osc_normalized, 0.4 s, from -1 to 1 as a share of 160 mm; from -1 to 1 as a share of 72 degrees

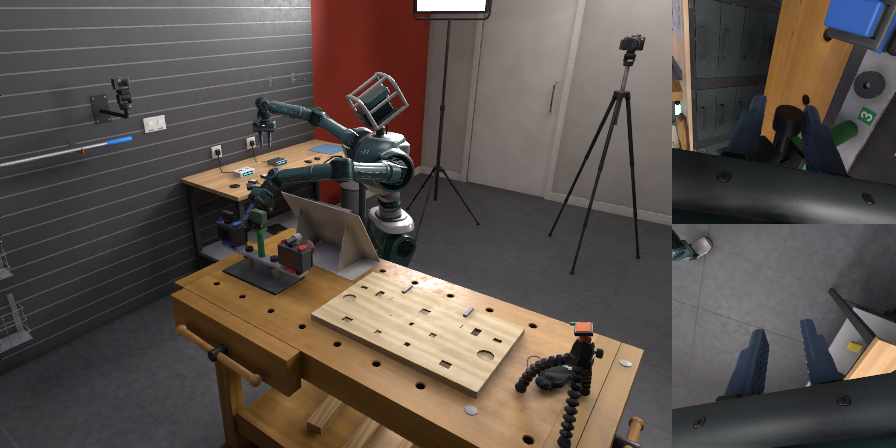R 491 -443 338, 0 0 -100, 94 -35 0, 30. L 661 270 226, 61 46 -64, -52 -38 -76, 32. Base. Camera 795 2021 969, -24 -88 -40, -96 27 -1

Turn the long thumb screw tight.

[0.000, 0.000, 0.000, 0.000, 0.000, 0.000, 0.46, 0.030, 0.019, -0.118, 0.000, 0.000, 0.000, 0.43, 0.000, 0.000, 0.000]
